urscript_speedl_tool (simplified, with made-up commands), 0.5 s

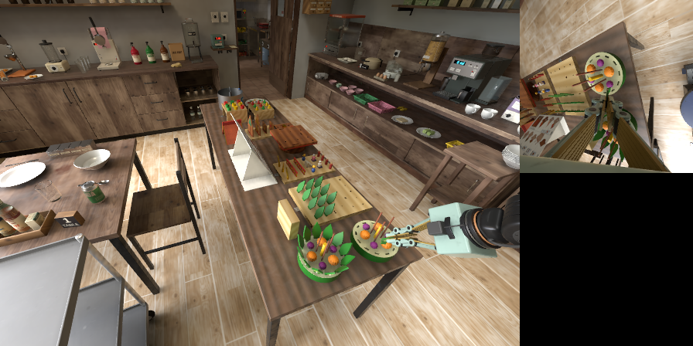R 453 625 403, -22 86 45, -12 44 -89, 4. Base. Camera 788, 0 64 77, 100 0 0

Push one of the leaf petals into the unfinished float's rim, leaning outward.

speedl(in_tool([0.027, 0.046, 0.074, 0.09, 0.01, 0.21]), a=5)
rq_move(247)
set_base([0.000, 0.000, 0.000])
